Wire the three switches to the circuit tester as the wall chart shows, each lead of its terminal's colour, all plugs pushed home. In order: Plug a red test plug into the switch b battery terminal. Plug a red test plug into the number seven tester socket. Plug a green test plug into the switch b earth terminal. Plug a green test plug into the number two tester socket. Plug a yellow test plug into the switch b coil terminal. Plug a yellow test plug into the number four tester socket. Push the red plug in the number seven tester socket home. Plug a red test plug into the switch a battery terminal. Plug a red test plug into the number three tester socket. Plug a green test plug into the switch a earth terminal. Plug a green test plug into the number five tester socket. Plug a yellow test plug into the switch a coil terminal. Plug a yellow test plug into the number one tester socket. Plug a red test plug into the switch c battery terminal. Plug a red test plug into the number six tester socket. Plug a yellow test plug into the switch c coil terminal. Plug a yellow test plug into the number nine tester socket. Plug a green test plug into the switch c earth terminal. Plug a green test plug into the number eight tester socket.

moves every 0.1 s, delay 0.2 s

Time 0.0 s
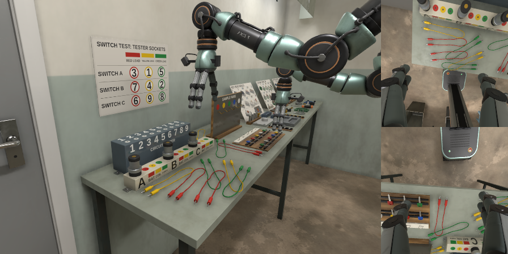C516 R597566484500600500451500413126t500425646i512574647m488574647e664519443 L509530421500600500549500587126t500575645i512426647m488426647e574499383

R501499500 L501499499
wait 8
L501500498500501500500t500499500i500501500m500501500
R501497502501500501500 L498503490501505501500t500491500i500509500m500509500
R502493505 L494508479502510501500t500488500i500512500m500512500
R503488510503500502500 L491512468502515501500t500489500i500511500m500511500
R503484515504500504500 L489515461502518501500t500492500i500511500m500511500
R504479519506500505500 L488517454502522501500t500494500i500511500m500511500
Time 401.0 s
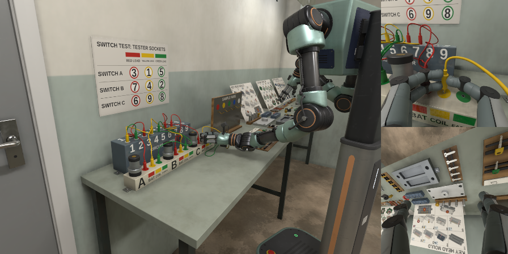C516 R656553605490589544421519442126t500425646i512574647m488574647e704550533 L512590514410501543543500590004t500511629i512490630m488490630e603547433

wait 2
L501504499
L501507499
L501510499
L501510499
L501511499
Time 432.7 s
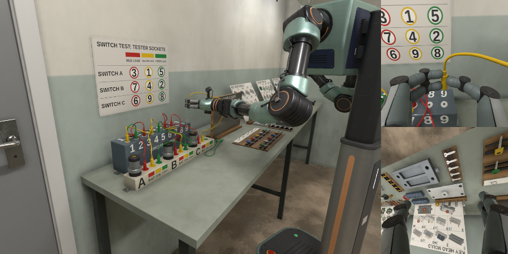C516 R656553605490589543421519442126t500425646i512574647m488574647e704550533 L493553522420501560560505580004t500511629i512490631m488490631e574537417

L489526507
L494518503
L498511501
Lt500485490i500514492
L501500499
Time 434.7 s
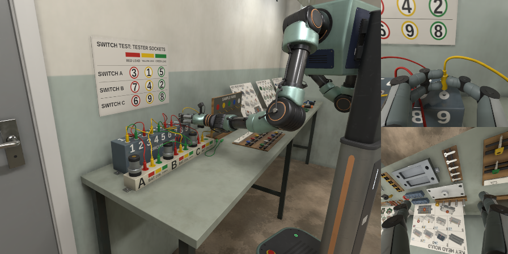C516 R656553605490589543421519442126t500425646i512574647m488574647e704550533 L488568526420501559559503580004t500511629i512490631m488489631e577544428

L500501500
L499501500
L499500501
L499500501
hold
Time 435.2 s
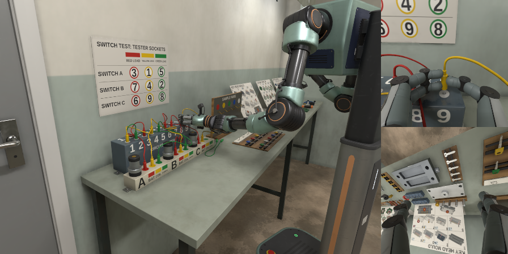C516 R656553605490589544421519442126t500425646i512574647m488574647e704550533 L487569527420501559559503580004t500511629i512490632m488489631e577544429

L500501499
L501502499
L501503499
hold
hold
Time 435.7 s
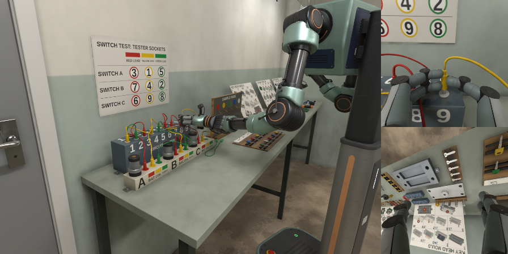C516 R656553605490589543421519442126t500425646i512574647m488574647e704550533 L487570527420501559559504580004t500511629i512490632m488489631e577544429

hold
L500505499
L501509500
L501512500
L500512499
L499514499
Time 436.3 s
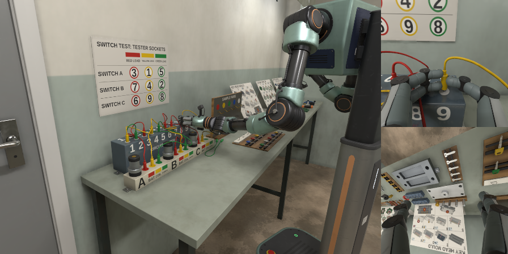C516 R656553604490589544421519442126t500425646i512574647m488574647e704550533 L487571527420500559559504580004t500511629i512490632m488489631e577545431

L499515499
L500514499
L501515499
L500515499
L499514499
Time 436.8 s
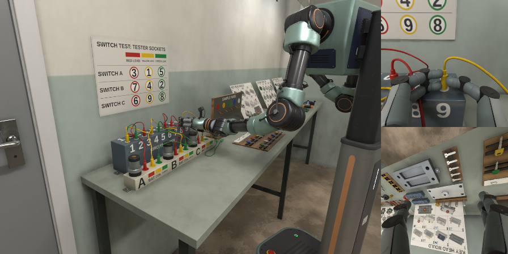C516 R657553604489589544421519442126t500425646i512574647m488574647e704550533 L488572527419499559559505580004t500511629i512490632m488489631e577545432

L499510499
L499506499
L499503499
L500501499
hold
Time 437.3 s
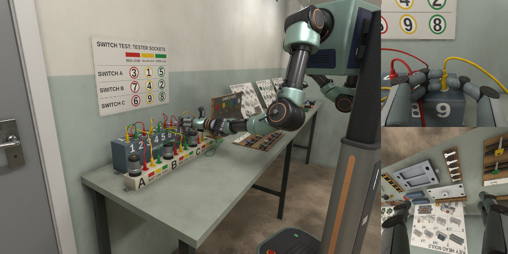C516 R656553604489589544421519442126t500425646i512574647m488574647e704550533 L487572527420501559559504580004t500511629i512490632m488489631e577545431

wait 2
Lt500487491i500512492m500513493
Lt500494495i500506495m500506496
Lt500502499i500498498m500499499
Lt500505501i500495499m500496500
Lt500506501m500496500
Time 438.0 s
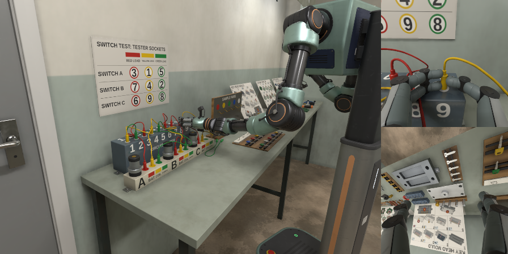C516 R656553605490589544421519442126t500425646i512574647m488574647e704550533 L487572527420501559559504580006t500512628i512489631m488488630e577545431

L500501499i500496500m500496500
Lt500501500i500499500m500496501
hold
L503500496m500497501
L508500493m500497501
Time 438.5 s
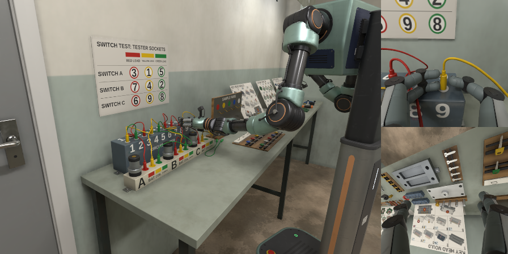C516 R656553605490589543421519442126t500425646i512574647m488574647e704550533 L487572527420501559559504580014t500516629i512485631m488485630e577545431

L515498488
L522494483
L530489478
L537485474m500501500
L542480471499501502500m500502500
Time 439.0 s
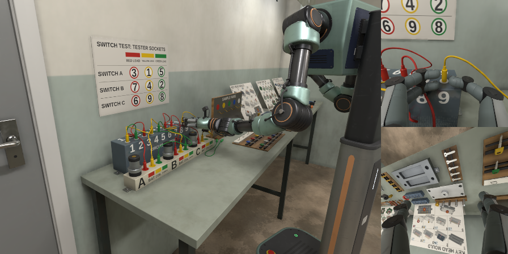C516 R656553605490589544421519442126t500425646i512574647m488574647e704550533 L498570519420501559559503580015t500516629i512485631m488483631e583542422

L548475469498503503500
L547472475494507508500
L542470486488512514500
L533474498484517519500
L525482506482519521500
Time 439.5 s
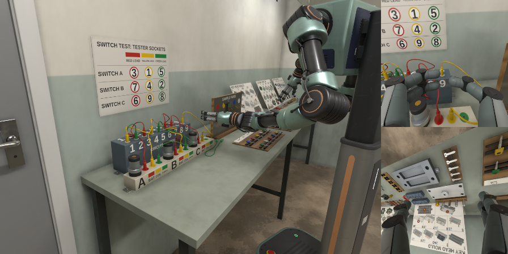C516 R656553604490589544421519442126t500425646i512574647m488574647e704550533 L521556507428499569567523570014t500516629i512485631m488485631e591527400

L519490511482519521500
L515495514482518521500
L513498516483519521500
L512500517483519521500
L512501517483519521500
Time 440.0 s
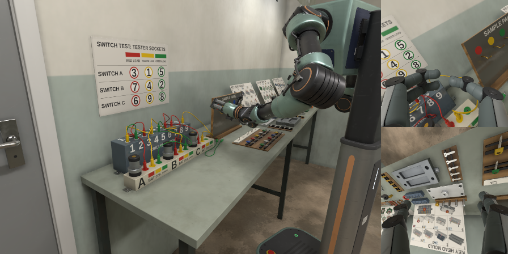C516 R656553604490589544421519442126t500425646i512574647m488574647e704550533 L531553513453501588569563535014t500516629i512485631m488485631e574515393

L512502518483520521500
L511505518484519520500
L510507518483518520500
L508510518481518520500
L507512518480518519500
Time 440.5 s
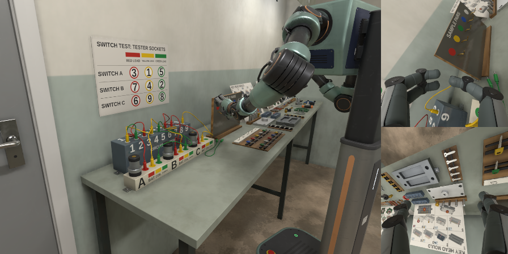C516 R656553604490589544421519442126t500425646i512574647m488574647e704550533 L538556524486520597539591486014t500516629i512485631m488485631e557508396

L505513516480517519500
L504513513481517520500
L503513511482518520500
L502513509482519520500
L501513506482519519500
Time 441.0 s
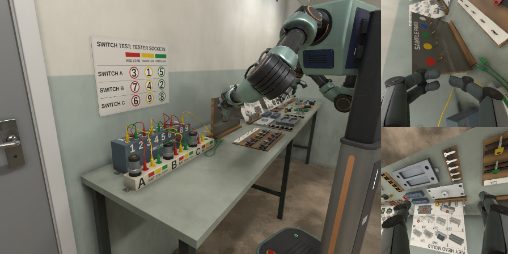C516 R656553605490589544421519442126t500425646i512574647m488574647e704550533 L540564531502551586493586450014t500516629i512485631m488485631e552514404

L500513505483520519500
L499512504484521519500
L499512503484523518500
L500512502484524517500
L500512502485524516500
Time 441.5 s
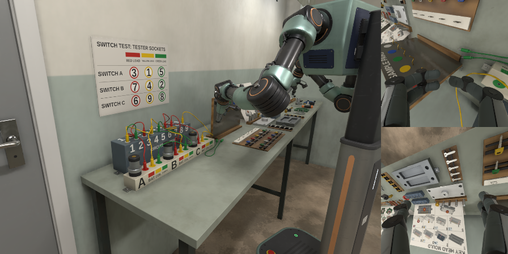C516 R656553605490589544421519442126t500425646i512574647m488574647e704550533 L539571533509573567449561440014t500516629i512485631m488485631e557530418

L499512502485524516500
L499511502484525516500
L499511502484525515500
L499512502484525514500
L499513501484525513500
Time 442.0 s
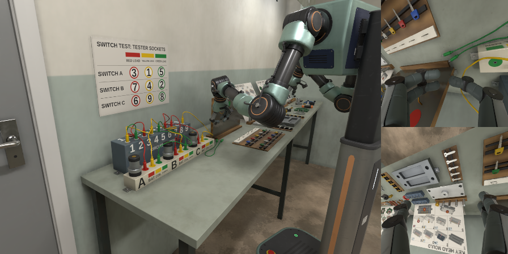C516 R656553605490589544421519442126t500425646i512574647m488574647e704550533 L538578534509591540412526461014t500516629i512485631m488485631e566544441

L499513501484525513500
L498514501484524512500
L498515501485522510500
L498518501487518509500
L498523500490515507500
